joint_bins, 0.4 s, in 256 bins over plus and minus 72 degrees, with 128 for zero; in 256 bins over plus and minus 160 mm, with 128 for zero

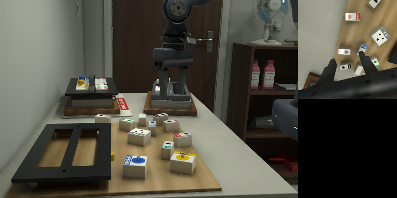R joints 0 36 89 0 55 -125, 508 -2 132, 0 0 -100, 82 57 0, 56. Torso joints 504. Base. Camera 664 823 308, -11 -97 -23, -99 10 2

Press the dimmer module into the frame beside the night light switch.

104 133 121 128 130 125 129 128 128 128 128
